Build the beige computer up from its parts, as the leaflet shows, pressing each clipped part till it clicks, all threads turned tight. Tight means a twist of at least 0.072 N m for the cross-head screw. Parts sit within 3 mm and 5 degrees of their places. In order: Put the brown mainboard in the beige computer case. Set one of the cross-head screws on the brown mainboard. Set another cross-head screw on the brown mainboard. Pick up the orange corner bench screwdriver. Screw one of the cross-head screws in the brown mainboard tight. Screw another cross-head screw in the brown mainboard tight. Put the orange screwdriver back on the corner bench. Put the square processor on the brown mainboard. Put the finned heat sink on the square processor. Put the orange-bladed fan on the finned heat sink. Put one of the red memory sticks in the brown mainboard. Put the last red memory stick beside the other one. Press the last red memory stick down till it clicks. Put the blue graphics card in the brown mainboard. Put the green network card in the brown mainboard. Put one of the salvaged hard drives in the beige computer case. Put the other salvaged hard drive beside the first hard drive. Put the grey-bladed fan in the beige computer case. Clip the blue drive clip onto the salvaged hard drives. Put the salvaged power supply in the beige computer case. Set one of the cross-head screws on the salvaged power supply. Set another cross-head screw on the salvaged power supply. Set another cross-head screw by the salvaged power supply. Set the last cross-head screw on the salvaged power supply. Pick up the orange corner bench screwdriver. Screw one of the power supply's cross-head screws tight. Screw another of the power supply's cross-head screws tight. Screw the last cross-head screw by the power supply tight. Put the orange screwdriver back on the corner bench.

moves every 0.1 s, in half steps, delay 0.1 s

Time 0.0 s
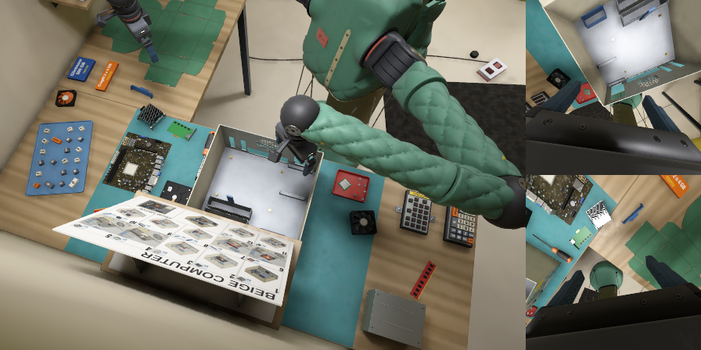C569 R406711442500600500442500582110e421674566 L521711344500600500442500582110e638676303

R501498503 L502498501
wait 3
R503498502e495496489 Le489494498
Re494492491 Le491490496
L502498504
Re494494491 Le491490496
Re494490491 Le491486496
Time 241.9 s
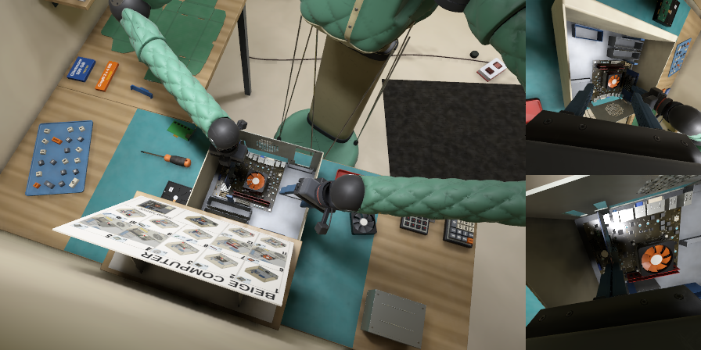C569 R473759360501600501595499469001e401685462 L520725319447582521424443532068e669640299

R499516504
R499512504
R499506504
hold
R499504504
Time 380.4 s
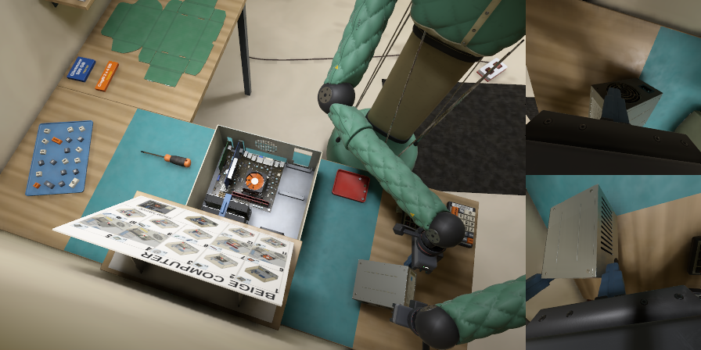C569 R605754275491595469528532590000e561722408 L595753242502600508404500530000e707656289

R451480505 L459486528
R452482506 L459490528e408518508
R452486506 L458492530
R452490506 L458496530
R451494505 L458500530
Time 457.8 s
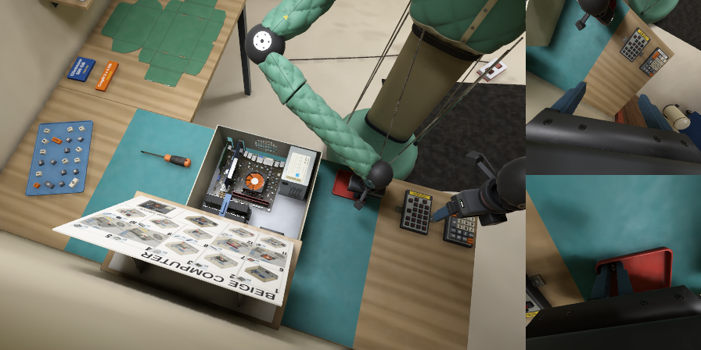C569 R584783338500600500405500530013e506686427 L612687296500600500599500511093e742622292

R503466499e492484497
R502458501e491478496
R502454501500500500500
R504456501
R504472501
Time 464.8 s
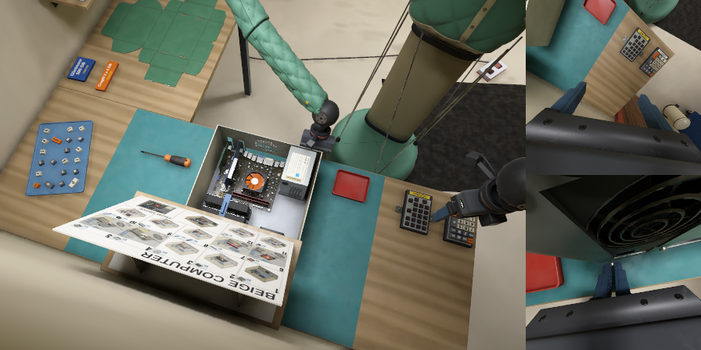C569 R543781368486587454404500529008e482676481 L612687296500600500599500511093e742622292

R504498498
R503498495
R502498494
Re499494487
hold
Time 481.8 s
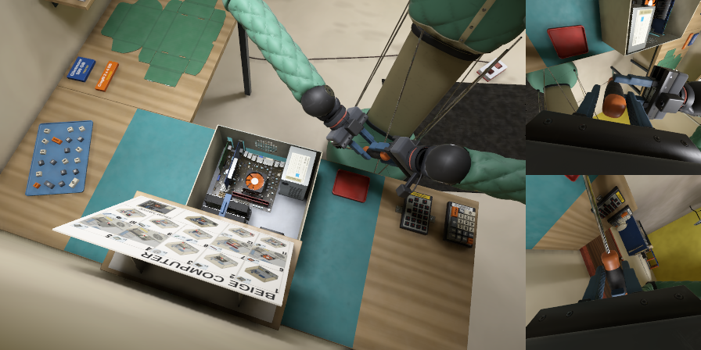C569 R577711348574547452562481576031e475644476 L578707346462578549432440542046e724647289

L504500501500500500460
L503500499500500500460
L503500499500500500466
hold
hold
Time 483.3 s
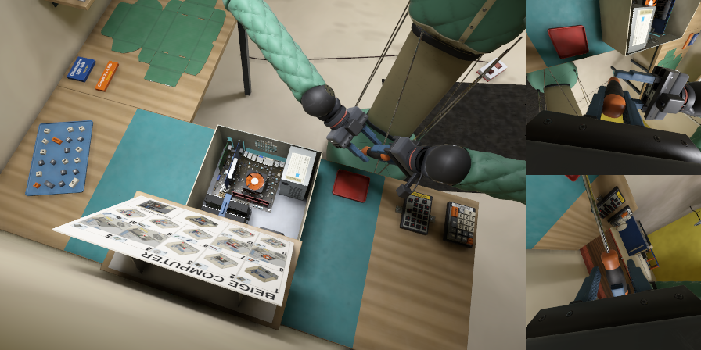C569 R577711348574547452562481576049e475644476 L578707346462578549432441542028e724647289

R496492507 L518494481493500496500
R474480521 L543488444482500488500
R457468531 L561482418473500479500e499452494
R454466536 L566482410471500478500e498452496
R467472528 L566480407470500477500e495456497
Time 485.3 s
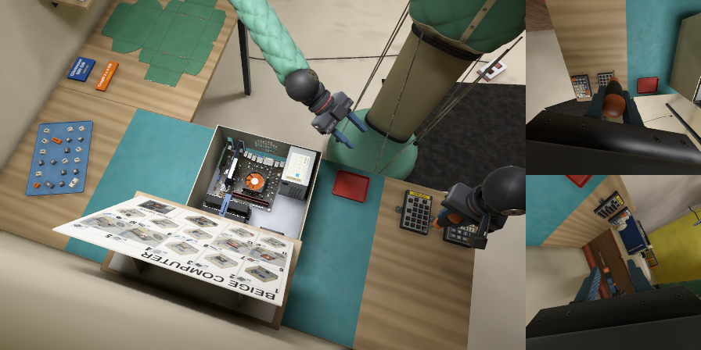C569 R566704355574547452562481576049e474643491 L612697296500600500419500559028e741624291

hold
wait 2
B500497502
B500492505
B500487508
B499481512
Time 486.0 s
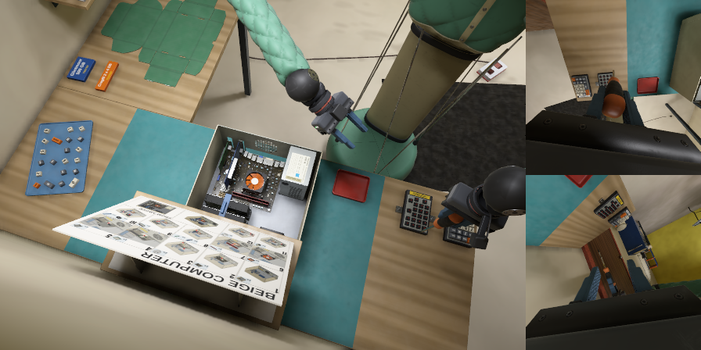C569 R566704355574547452561482577049e472643491 L612697296500600500419500558028e741624293

B499476515
B500470519
B501465522
R504500498 B500460525
B499456527
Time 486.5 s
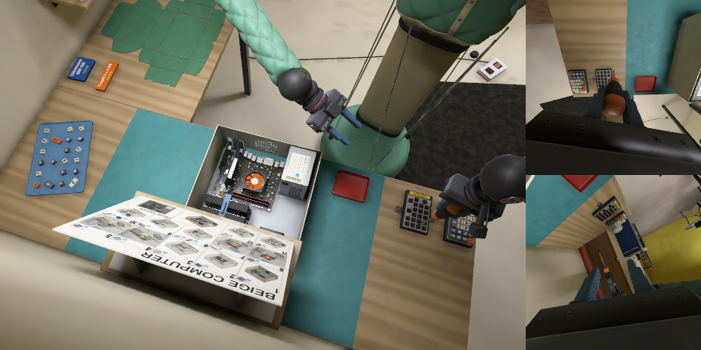C569 R562704358577547457557482580049e461643488 L611697302500600500415500553028e740623305

B499452529
B500449531
B500446534
B500444535
B500440537
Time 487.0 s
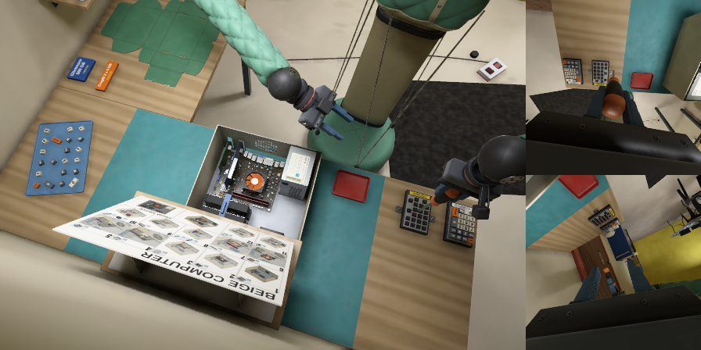C569 R557704362581548465548482586049e440644480 L612696312499600500410499544028e735624328

B501440537
B501439537
B500437539
B500439538
B500440537
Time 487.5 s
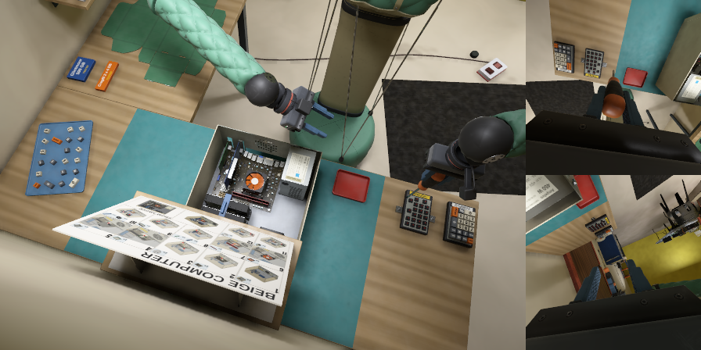C569 R545705365585547477535481592049e415645467 L606697324500600500405500531028e728624358

B500440537
B501441536
B501443535
B500447533
B500449532
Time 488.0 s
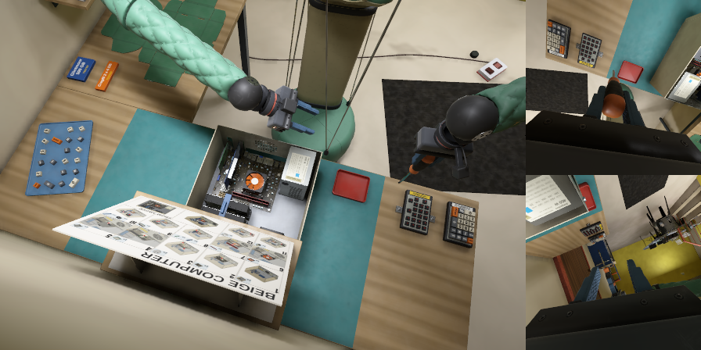C569 R535704368587547488523482596049e393645451 L602697335500600500402500518028e717624384

B500454529
B500457527
B500461524
B500466521
B499471518
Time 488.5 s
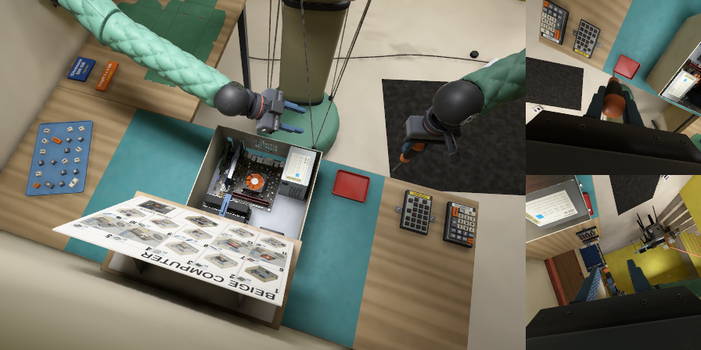C569 R528704369588547498513482597049e377645437 L597697343500600500400500507028e707624404

B499476515
B500482511
B500487508
hold
hold
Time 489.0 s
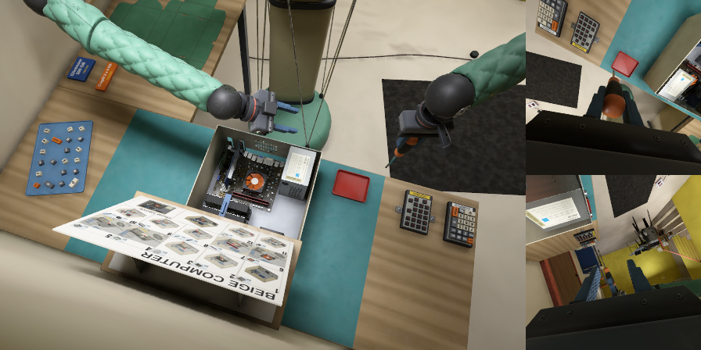C569 R524704369588547502508482598049e370644429 L594697347500600500400500502028e701624414

hold
hold
hold
hold
hold
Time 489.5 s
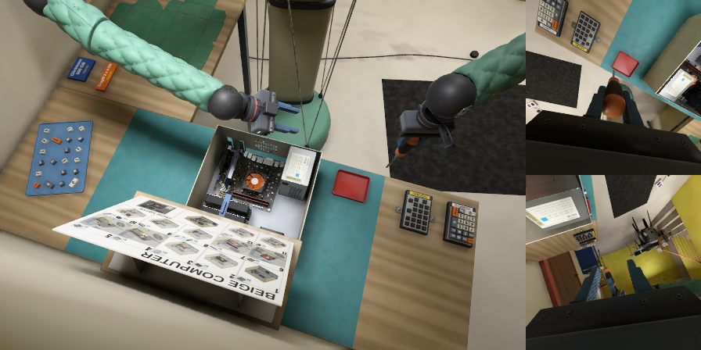C569 R524704369588548502508482598049e370645429 L595697347500600500400500502028e701624414

hold
R499496504497498501500
R499494509492492502500
R497494512486486503500
R495492514481482504500
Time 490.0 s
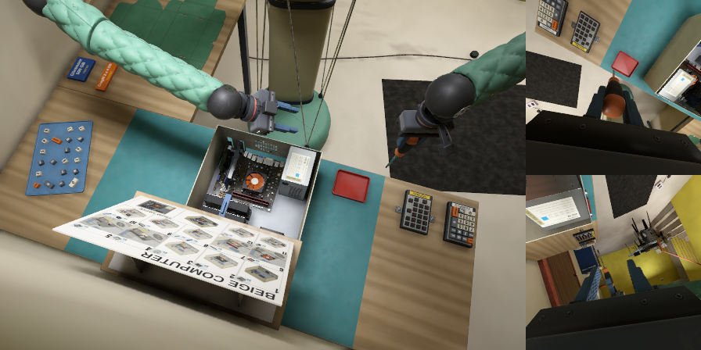C569 R524704370588548503505484599049e370645430 L595697347500600500400500502028e701624414

R493490517475478505500
R491490520469472506500
R487490523464466507500
R483490525458460508500
R479492524456458509500
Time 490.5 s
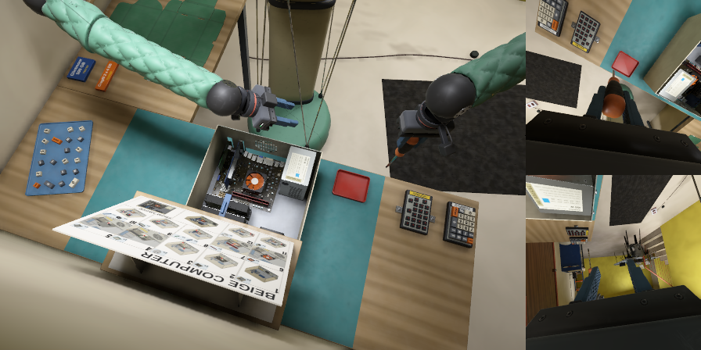C569 R522702374584554510483508598049e369645431 L595697347500600500400500502028e701624414

R475490522453454509500
R471490521452450511500
R468490522449446511500e504508498
R465492520449442511500e504512498
R457492517448438513500e504508498
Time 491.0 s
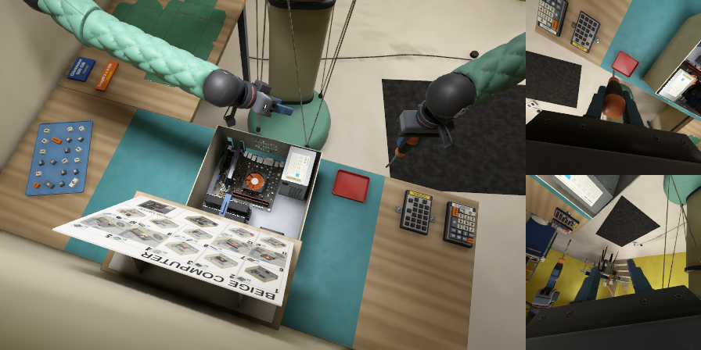C569 R515700379572567518443543570049e367644433 L595697347500600500400500502028e701624414

R454490510452440514500e501502498
R451490508454438515500e501504498
R448490506453438516500e499502502
R446488502457438517500e500504500
R444484501460438519500e500506500
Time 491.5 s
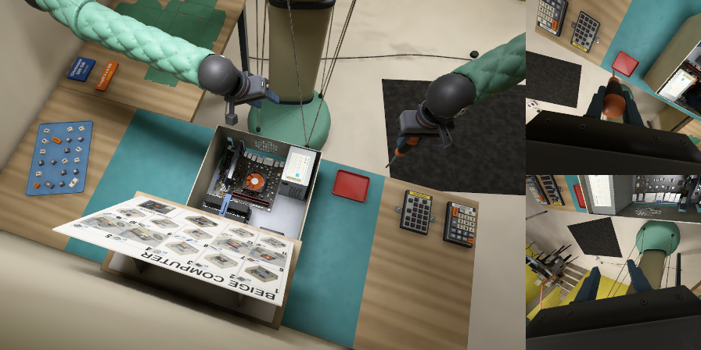C569 R503699381552583519415552505049e366645436 L595697347500600500400500502028e701624414

R445484496465440520500e502504497
R443482495467440521500e501500498
R444480493471444521500e501504498
R447478493477448520500e502502497
R450478492479452520500e502502497
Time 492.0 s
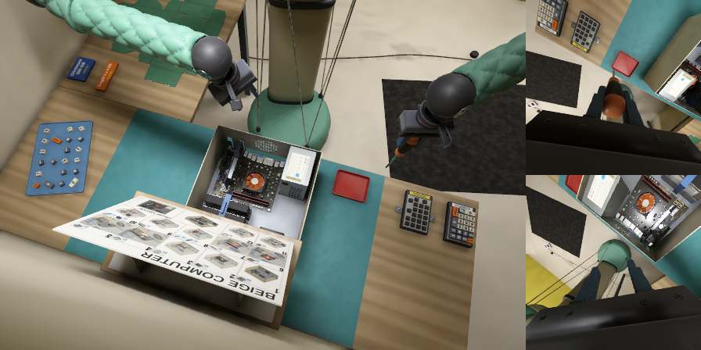C569 R488695380528595512421529446049e364644438 L595697347500600500400500502028e701624414

R453478495482456519500e502500497
R457478495485462519500e502504497
R463480494489468517500e503506495
R469482496492472516500e506506492
R475484498494478513500e506504492
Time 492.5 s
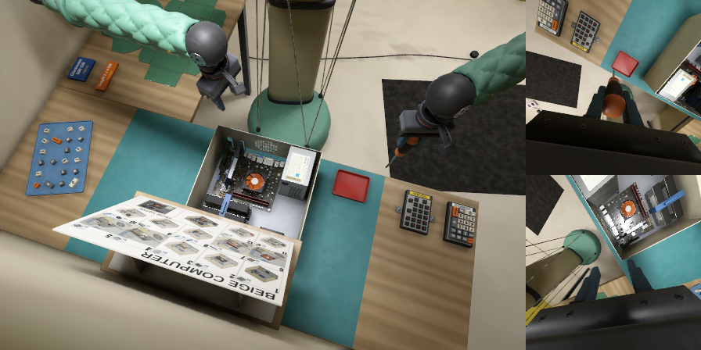C569 R476690377508600503445508417049e363644440 L595697347500600500400500502028e701624414

R481486499495484511500e503500492
R486490500496488507500e504502493
R492492502498494503500
hold
hold
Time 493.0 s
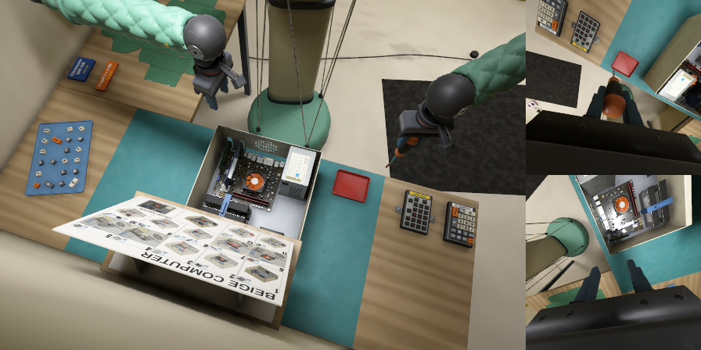C569 R471687377500600500457500410049e362644441 L595697347500600500400500502028e701624414

hold
hold
hold
R499498502
R496496502
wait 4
Le492530490
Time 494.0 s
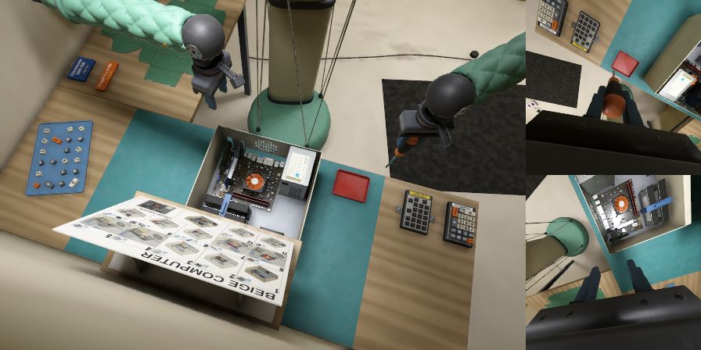C569 R470687377500600500457500410049e362644441 L595697347500600500400500502028e701624414

Le496548492
Re507504490 Le494554494
Le493552493
Le492552494
Re506504492 Le490556493
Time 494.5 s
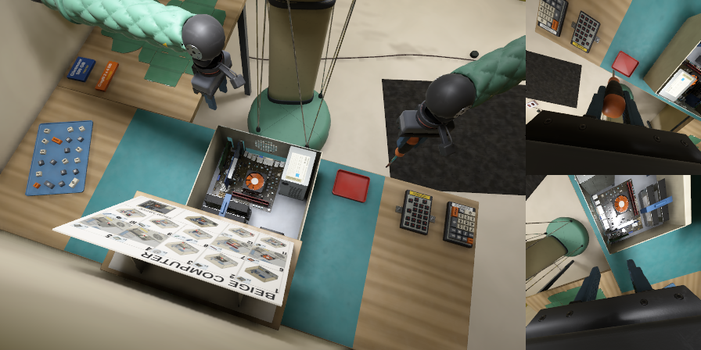C569 R470687377500600500457500410049e362644441 L595697347500600500400500502028e702633414

Le490548493
Le487554491
Le487552494
Le486556495
Le485552494
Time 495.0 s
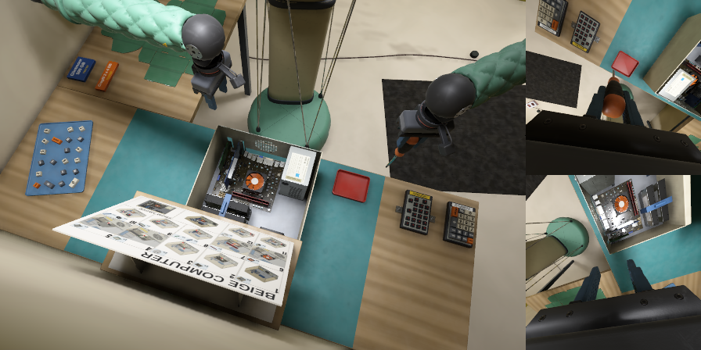C569 R470687377500600500457500410049e362644441 L594697347500600500400500502028e701646415

Le485554494
Le482556495
Le482554495
Le482546495
hold
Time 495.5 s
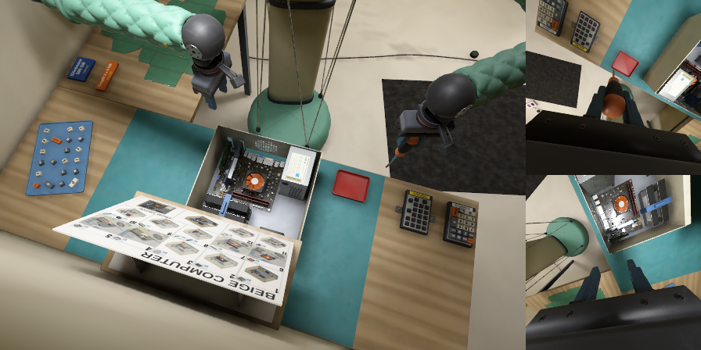C569 R470687377500600500457500410049e362644441 L595697347500600500400500502028e699659416

hold
hold
hold
R531518475500520500470 L477530520471480514500
R562540451500538500500 L454562536442462528500
R580550443500544500500 L448572545432458536500
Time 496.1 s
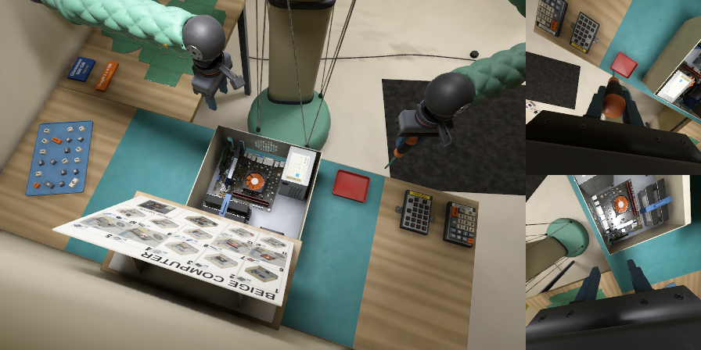C569 R472688375500600500453500412049e364644438 L593699348497600493400497497028e700663419

R573542446499542502500 L453560541438464538500
R562540451499540502500 L456554540443468538500e522558568
R555538455500536500500 L457548539448472537500e515560561
R551534457498534499500 L457544539453476538500
R547532459498532499500e556522449 L459540540455480537500
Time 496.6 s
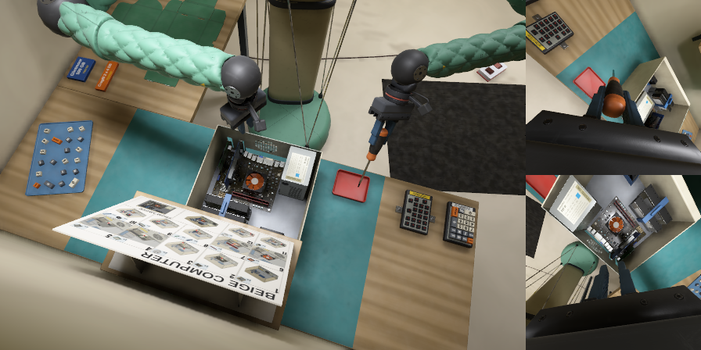C569 R490700360499600501424500435019e379653420 L581716357479577440412458477028e709678438

R545530463498530499500 L463534540458482537500
R545528463498528499500 L465532541461484536500
R547530462500530500500 L467530548464486536500
R554536457500534500500 L466524564464488536500e472592580
R559540453497536501500 L467518577464488536500e469588585
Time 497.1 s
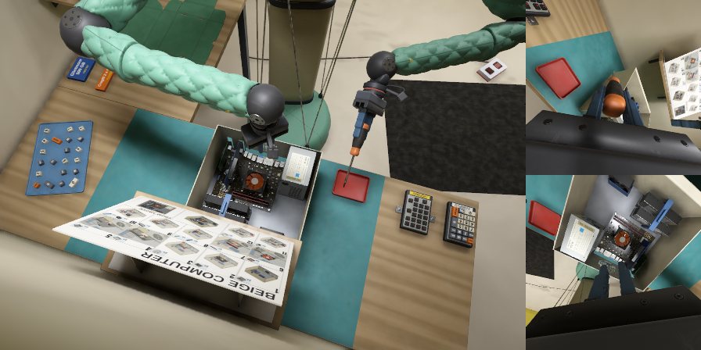C569 R503709349500600501409500459019e392659409 L572725367471542414435425486028e706701457

R565542447497540501500 L466510593466492532500e469578588
R571546442498546499500 L466502607470494530500e473566590
R573550438498548499500 L466506610475498526500e473556586
R573550438498548499500 L467520606479498520500e472552577
R568546442498544499500 L465546595487498513500e468548565
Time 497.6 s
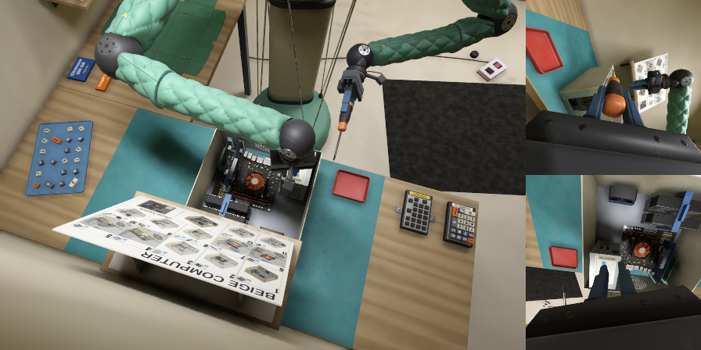C569 R521722334500600500400500497019e411668398 L564728391471508405459409505028e700719481

R560540447498540499500 L463564579493500507500e465542551
R544530460497530501500 L464566553e467536531
R525516478497518501500 L470548523499500502500e472530510
R508504491498508499500 L479528505
L488516504
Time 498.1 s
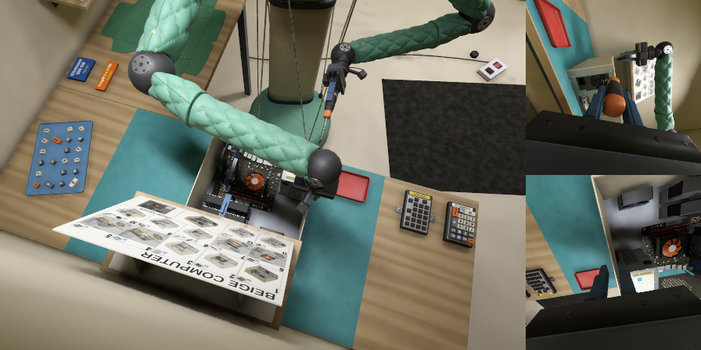C569 R535732322499600500404499528019e428674391 L556743407471500404466407511028e692729494

L495506504
L498500503
hold
hold
hold
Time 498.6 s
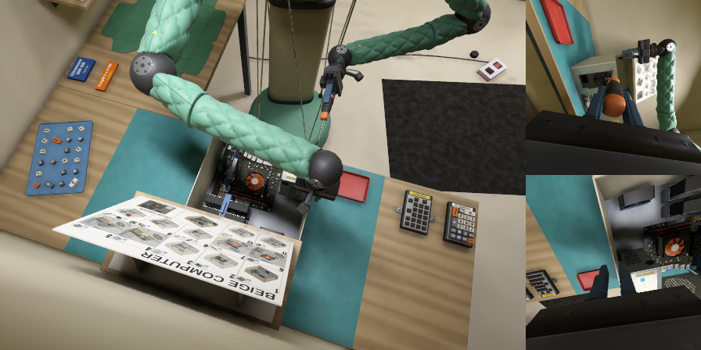C569 R535732321500600500404500529019e429674391 L555745407471500404466407510028e690731495

hold
R496496502 L494496501
R493496503 L492494502
hold
hold
hold
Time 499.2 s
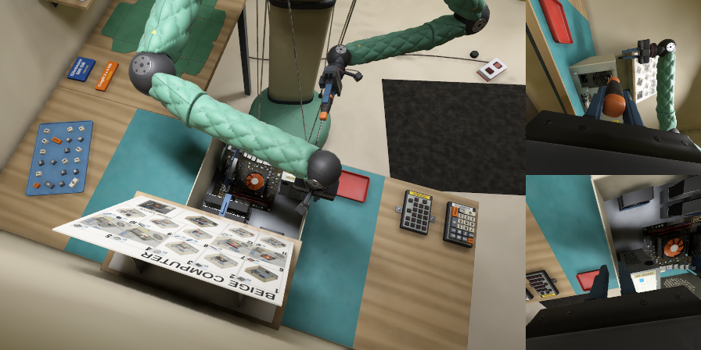C569 R534732321500600500404500529019e428674391 L554745407471500404466407510028e690731494

R501520503
R499544502
R499560502
R497554501e516520501
R499542502e516512498
R498524503500500500500e513510499
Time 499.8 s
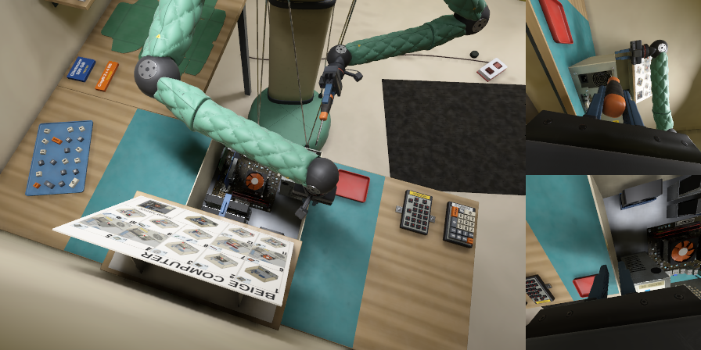C569 R535743321500600500404500529019e430679392 L554745407471500404466407510028e690731494

R498510503e513512499
hold
R501498503
R499498502500500500481
R498498503
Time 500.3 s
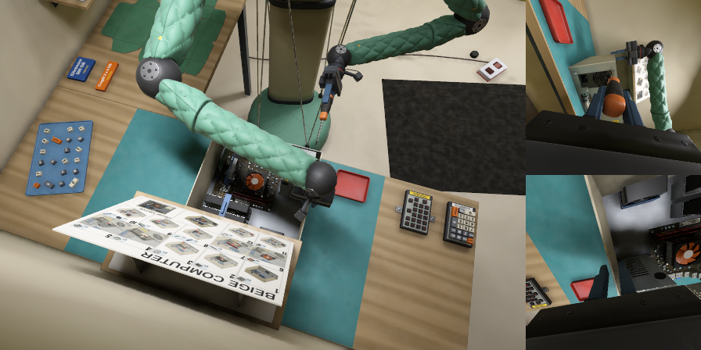C569 R535747321500600500404500529019e431680393 L554745407471500404466407510028e690731494

hold
hold
hold
hold
L495498489
L492500476
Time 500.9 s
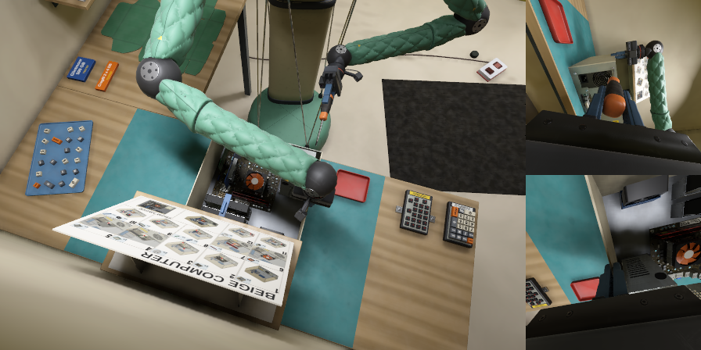C569 R535747321500600500404500529003e431681393 L554745407471500404466407510028e690731494

L492498476
L495498487
L496496492
L496496492496502492500
L496496492486502457500e504490466
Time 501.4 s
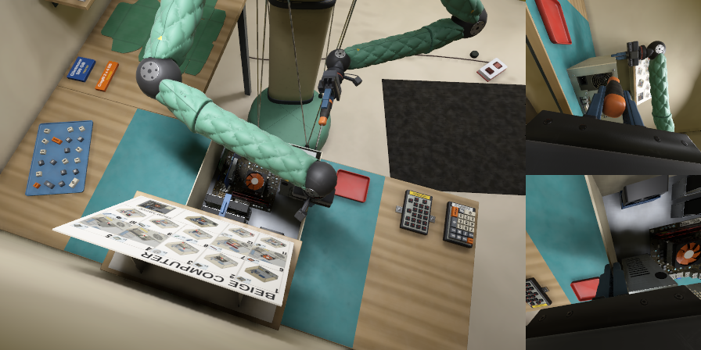C569 R535747321500600500404500529003e431681393 L553745403472500404465407510028e688733492

L496498492473502414500e505486453
L494498491468502394500e506486451
L494496491466502390500e505488453
L496496492468502391500e505486453
L496496492465502387500e505486453
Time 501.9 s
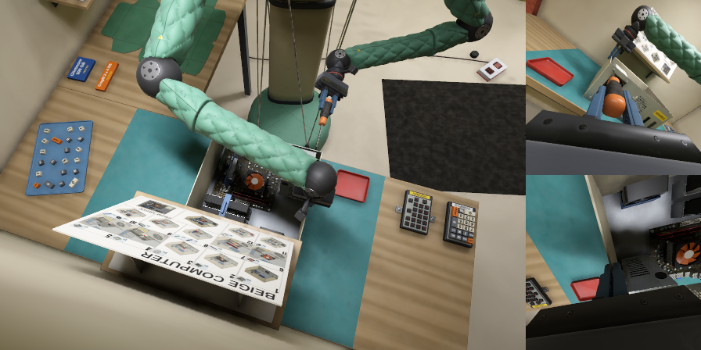C569 R535747321500600500404500529003e431680393 L553745403472500404411464526028e689730485

L496496492465502387500e505484453
L496496492465502387500e504484455
L494496494466502390500e504484455
L494496494466502390500e503484456
L494496494465502387500e501484455
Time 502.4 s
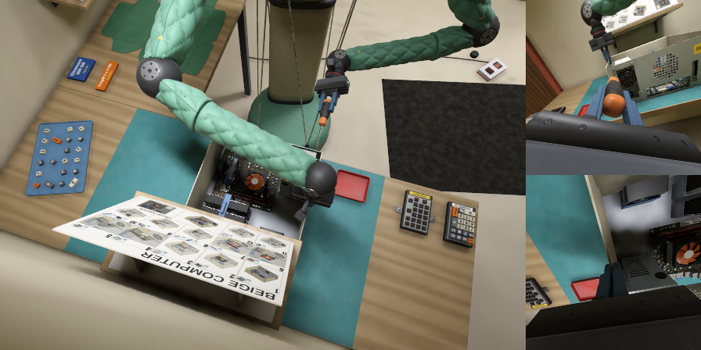C569 R535747321500600500404500529003e431680393 L553745402472500404425563522028e691727476

L494496494466502390500e503484456
L494496494467502388500e502484458
L494496494466502390500e502484458
L494496494466502390500e500482457
L494496494466502390500e500482457
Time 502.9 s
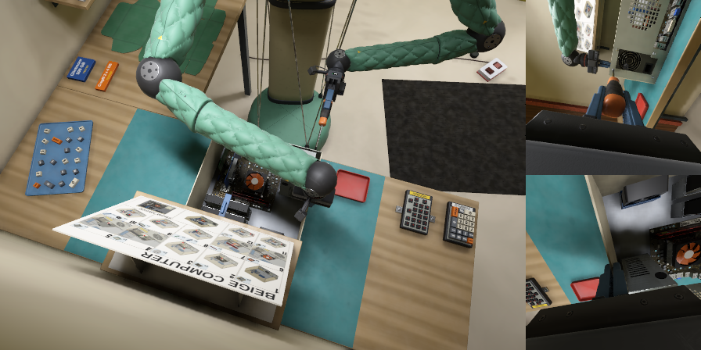C569 R535747321500600500404500529003e431680393 L553745402472500404514599495028e691724468

L494494494468502391500e500482457
L494496494466502390500e499482458
L494496494467502388500e498482457
L494496494465502387500e498480457
L494496494466502390500e498482457
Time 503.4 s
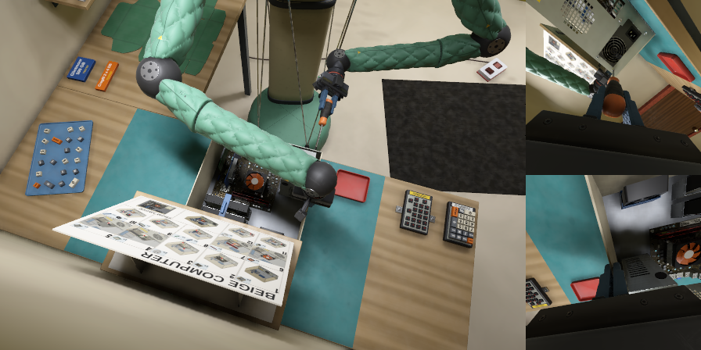C569 R535747321500600500404500529003e431680393 L553745402472500404589537474028e691720459

L494496494466502390500e496480459
L494496494468502391500e495480458
L494496494467502388500e495480458
L494498494466502390500e493480457
L494498494465502387500e493478457
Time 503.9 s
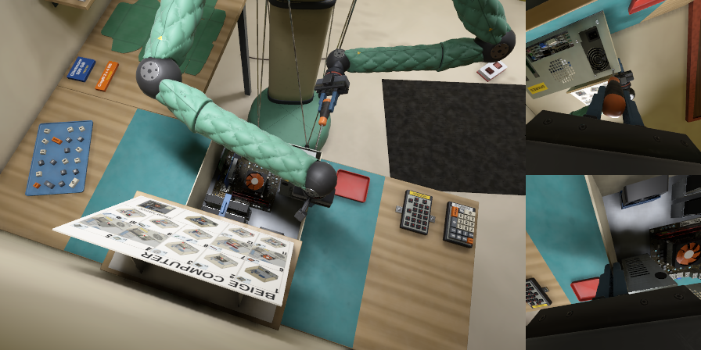C569 R535747321500600500404500529003e431680393 L553745402471500404576439477028e690716451

L494498494467502388500e493478457
L494498494476500421500e494484467
L494498494489502466500
L494496494497502491500
hold
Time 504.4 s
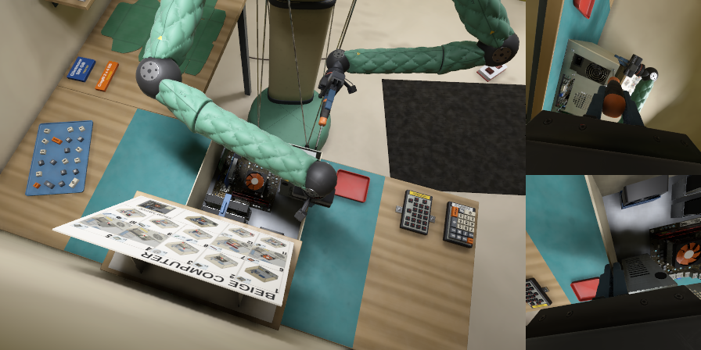C569 R535747321500600500404500529003e431680393 L553745402471500404522403494028e689713444

L494496494
hold
L497496501502500508500
L499496509505500521500
L499496512514500551500
L500496510523502583500e509508523
